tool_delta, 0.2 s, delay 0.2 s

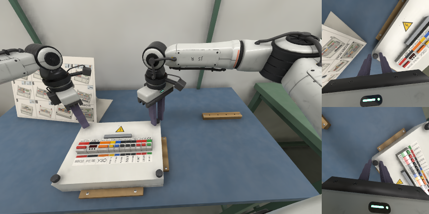R -15 388 359, 0 100 0, -67 0 -74, 29. L -310 388 345, 0 100 0, 70 0 -71, 30. Base. Camera 473, 0 67 75, 100 0 0

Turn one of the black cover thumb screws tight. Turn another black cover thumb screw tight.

R500500500500500562471 L501499501500500564470 B500500500
